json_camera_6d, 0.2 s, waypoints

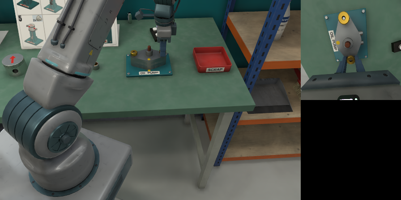R 48 -191 945, 0 68 73, -1 -73 68, 25. Base. Camera 625, 0 -69 -73
{"arm": {"position": [0.048, -0.191, 0.945], "rotation": [-1.000, 0.005, -0.005, -0.007, -0.729, 0.685], "gripper": 0.025}, "base": [0.000, 0.000, 0.000]}

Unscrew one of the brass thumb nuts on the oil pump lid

{"arm": {"position": [0.047, -0.192, 0.945], "rotation": [-0.875, 0.352, -0.332, -0.484, -0.639, 0.598], "gripper": 0.000}, "base": [0.000, 0.000, -0.001]}
